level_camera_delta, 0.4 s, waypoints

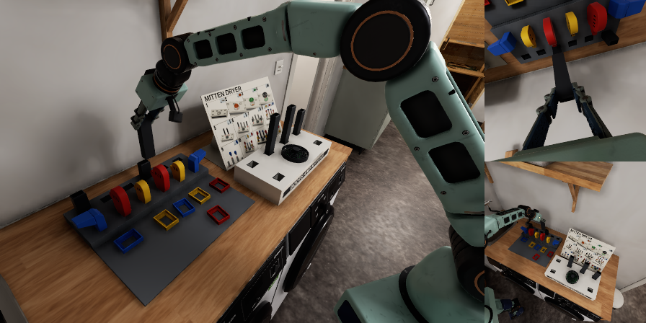R -250 333 631, -52 76 39, -60 0 -80, 33. Base. Camera 604, 5 58 81, 100 -9 0

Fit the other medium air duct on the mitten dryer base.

R646492541493502491468 B500500500
